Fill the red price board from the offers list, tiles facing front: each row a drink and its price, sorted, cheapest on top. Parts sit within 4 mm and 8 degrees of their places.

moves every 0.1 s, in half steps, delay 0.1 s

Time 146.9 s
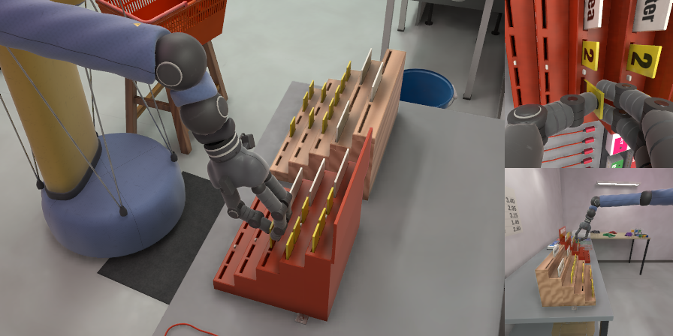C544 R493726450536592486586461468000t500499672i515518680m485519680e362635498

R502508498502506500500
R502508500502506500500
hold
R500506498
R500510498
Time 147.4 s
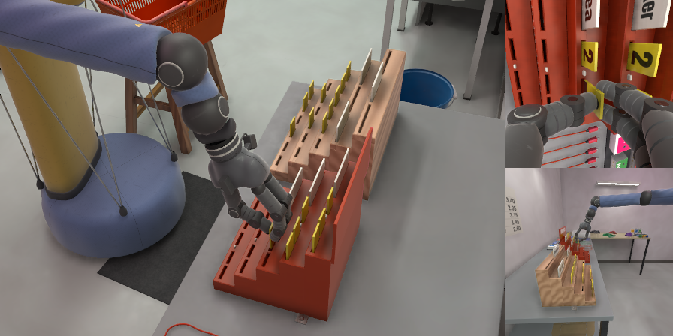C544 R493727450536592486585461464000t500499672i515518680m485519680e362635498

R502514498
R504514498
R502514498
R502516498
R502516498
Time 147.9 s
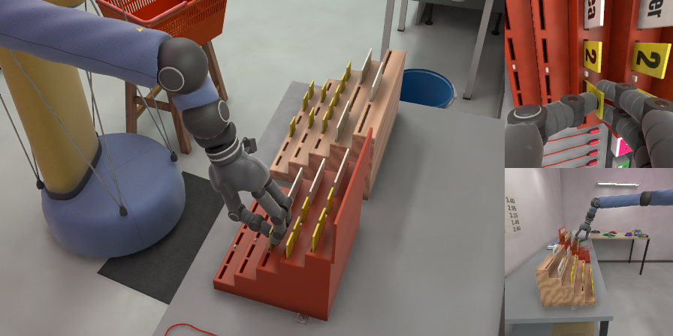C544 R493729450536592486585461464000t500499672i515518680m485519680e363636498

R502516498
R502516500
R502514500
R502508498
hold
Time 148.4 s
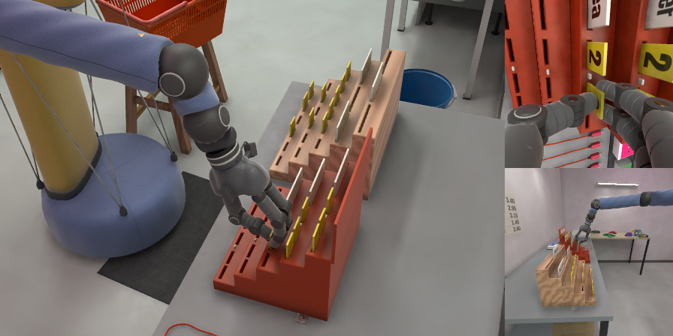C544 R493731450536592486585461464000t500499672i515518680m485519680e363636498

hold
Rt500495502i500504500m500503500
Rt500489505i500506500m500507500
Rt500485507i500505499
Rt500489505i500506500m500505500
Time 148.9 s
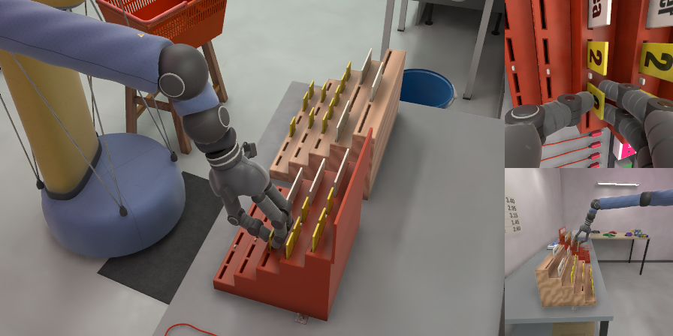C544 R493732450536592486585461464012t500489677i515522680m485524680e363636498

Rt500499500i500504499m500502499
Rt500504497
Rt500505497m500500498
hold
hold
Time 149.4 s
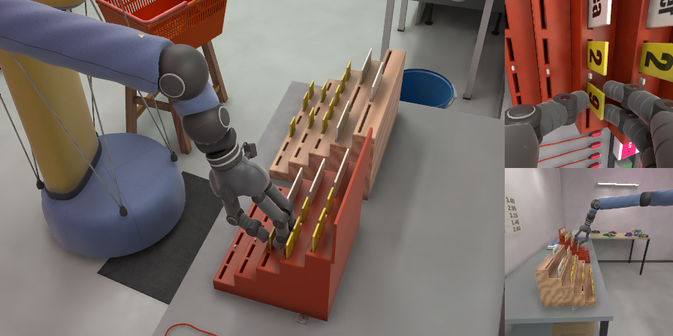C544 R493732450536592486585461464013t500490675i515526679m485526678e363636498

hold
R502498498
R502490498
R502476500
R500462502
R499454510
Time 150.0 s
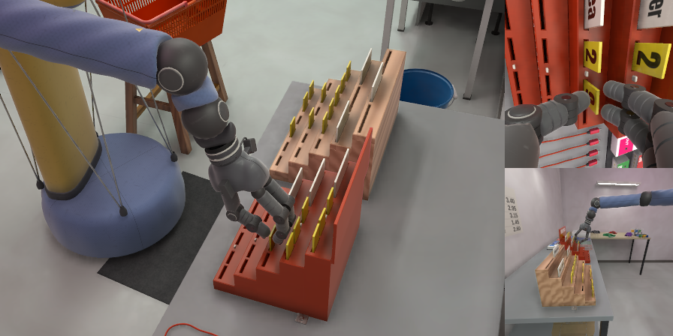C544 R492726450536592486585461464013t500490675i515526679m485526678e362635498

R500454524e474484498
R504470550
R512484575
R525498592
R536502603500498502500
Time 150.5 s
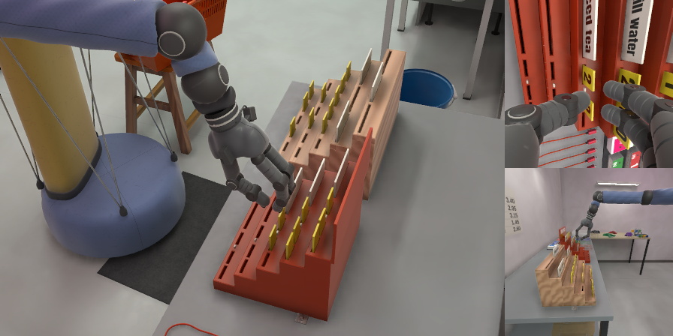C544 R494718465536592485585461464013t500490675i515526679m485526678e359633498

R541504610e510488503
R544504608
R544504608502498500500
R542506608
R542506606502498500500e534486507
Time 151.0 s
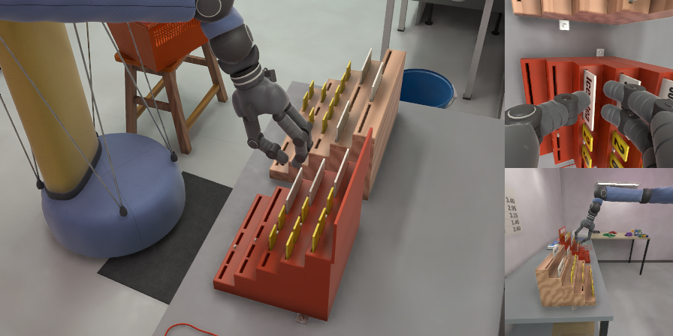C544 R504718494536592485586461465013t500490675i515526679m485526678e368631499

R544504606e541482509
R544504608e547482512
R544506608502498500500
R544504606
R542506606e557484519
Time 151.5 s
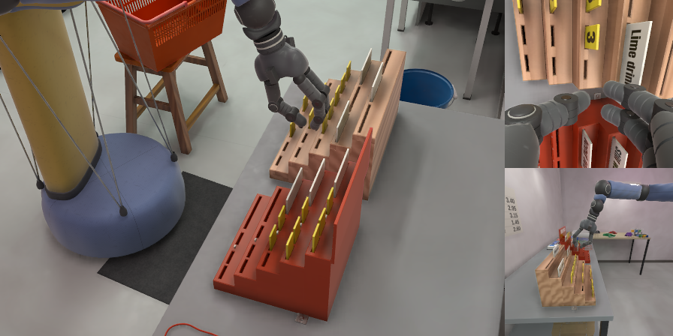C544 R515718522536592486586462466013t500490675i515526679m485526678e384627503

R542506608502498502500e562480523
R544504608e564484525
R544506606e564486527
R544504604500498500500e566480531
R546506600
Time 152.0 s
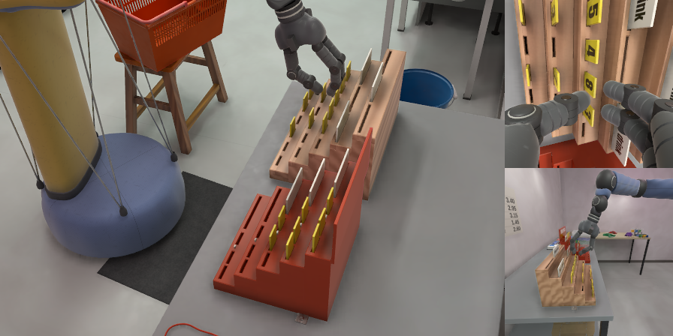C544 R526719551535593486587462467013t500490675i515526679m485526678e404623512

R551510594
R548520574
R540530551e546498528
R526540524
R511546507
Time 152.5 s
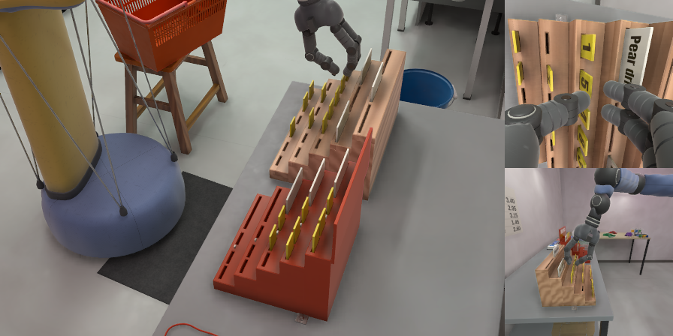C544 R536724569535593486587462467013t500490675i515526679m485526678e420623521

R504548498
R502540496
R502530498
R502518498
hold
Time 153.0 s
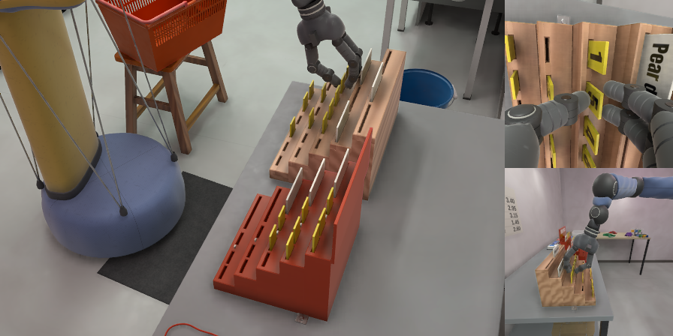C544 R537732569535593486587462467013t500490675i515526679m485526678e421627521

hold
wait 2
Rt500510494i500493500m500495501
Ri500494501
Ri500494501m500495501
Ri500493500m500493500
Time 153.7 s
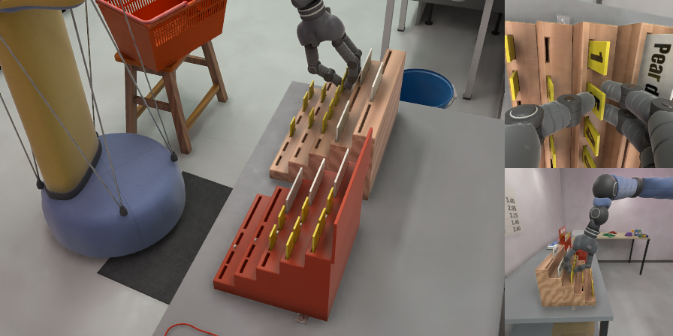C544 R537732569535593486587462467001t500498671i515522679m485522679e421627521

Rt500503500i500492499m500492500
Ri500491498m500492499
Rt500505500i500493498m500491498
hold
Rt500506499
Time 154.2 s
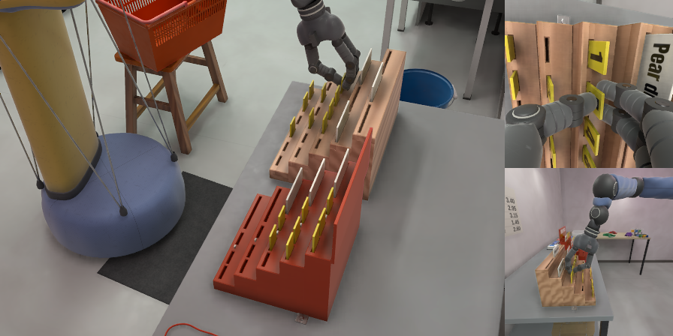C544 R537732569535593486587462467000t500498672i515518680m485519680e421627521

Rt500506497m500491497
hold
hold
R502502498
R500494498
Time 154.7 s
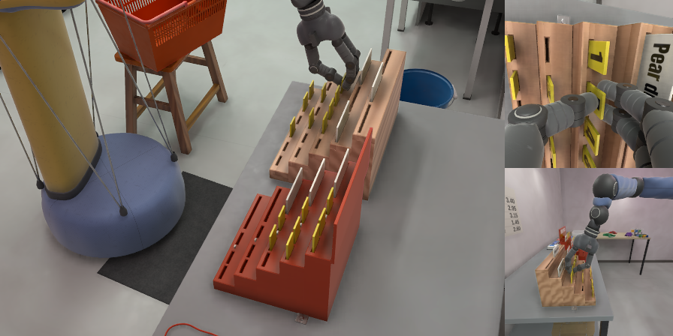C544 R537732569535593486587462468000t500499672i515519680m485519680e421627521

R500476498e488480495
R498458498e484470495
R492448495e479466492
R481450486
R470458468
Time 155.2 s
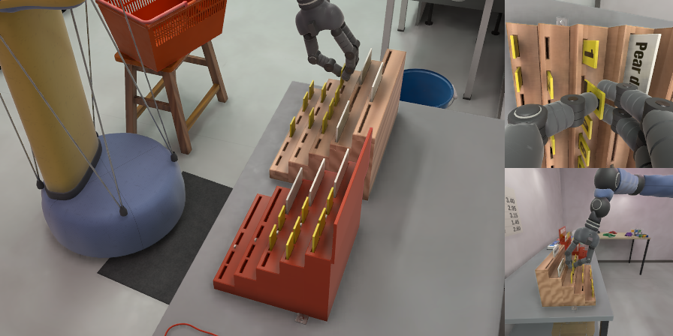C544 R535722569535593486587462468000t500499672i515519680m485519680e417621519

R460476445
R454492420e417500455
R456500402e411504455
R458502394e409510457
R462504393e411512461
